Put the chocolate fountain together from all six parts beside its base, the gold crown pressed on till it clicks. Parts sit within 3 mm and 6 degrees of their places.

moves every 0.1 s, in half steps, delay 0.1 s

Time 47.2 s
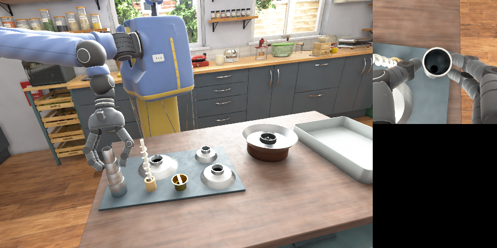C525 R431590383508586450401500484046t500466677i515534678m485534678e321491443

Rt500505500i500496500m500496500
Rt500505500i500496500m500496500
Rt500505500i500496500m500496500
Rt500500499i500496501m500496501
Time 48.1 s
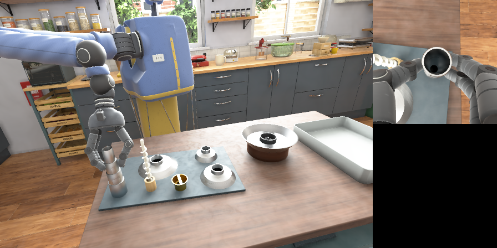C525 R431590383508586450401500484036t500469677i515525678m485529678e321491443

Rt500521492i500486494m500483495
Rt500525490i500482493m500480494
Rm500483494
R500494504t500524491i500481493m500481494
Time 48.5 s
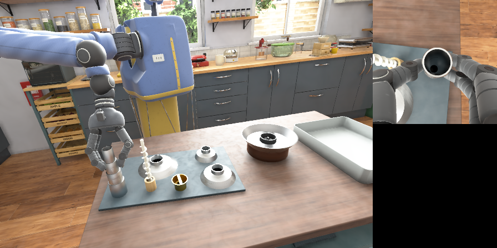C525 R431590383508586450401500484030t500472676i515524678m485526677e321491443

hold
hold
hold
R501486503
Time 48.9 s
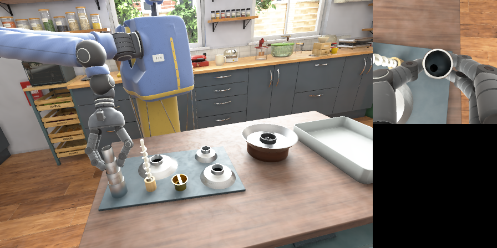C525 R431590383508586450401500484030t500472676i515524678m485526677e321491443

R501472503
R501448503t500525490i500480493m500480494
R502426505t500528488i500477491m500477492
R502400505t500531486i500475490m500475491e495468511
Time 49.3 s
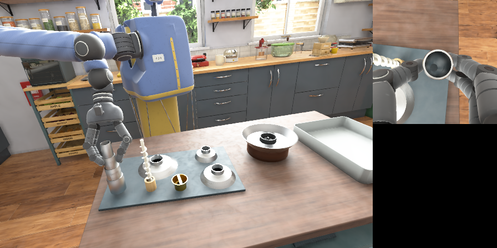C525 R431582383509586450401501484030t500472676i515524678m485526678e320489444

R502388505t500533485i500474489m500474490e498464510
R501380503e500462511
R501384503e500462511
R507392505e506462507
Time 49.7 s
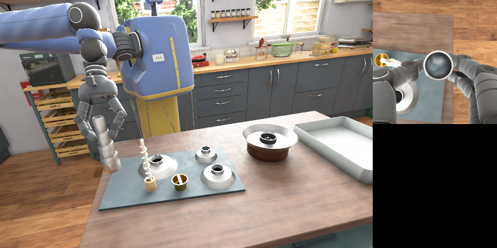C525 R431559383509586450401501484030t500473676i515524678m485526678e319480446

R512398507e509448508
R531408513499500502500e525434502
R558416522499496502500e544424495
R585440530499492502500e564408492
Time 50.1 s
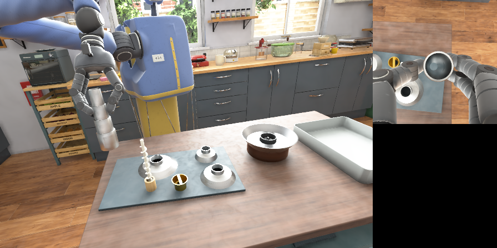C525 R437540385509586450401500483030t500473676i515524678m485526678e326466446

R599464533499492502500e577392498
R604480537502492501500e584392501
R605486540502490501500e585416495
R603488539500490500500e585448484
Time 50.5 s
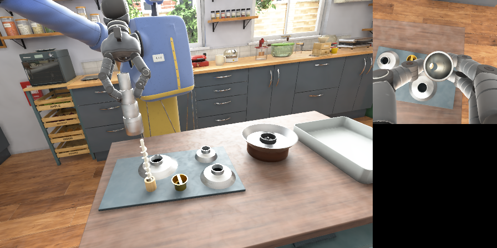C525 R459536392511587452403499477030t500473676i515524678m485526678e345444445

R603490539500490500500e586466478
R605492538501490498500e587472478
R605494540503490499500e588476481
R605498540502490501500e592480482
